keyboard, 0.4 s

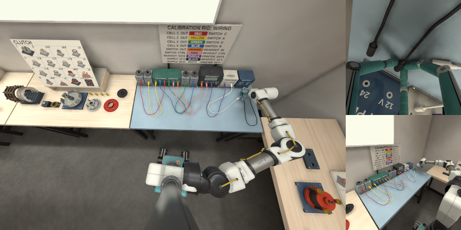R 615 904 557, -3 85 53, -100 0 -5, 8, tips 0 -18 199, 4 5 198, -5 4 199. Base. Camera 915, -1 93 36, 100 1 0

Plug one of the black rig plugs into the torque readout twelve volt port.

> a1 r9 z44 thumb 0 17 -9 index -20 -11 -15 middle 20 -11 -15
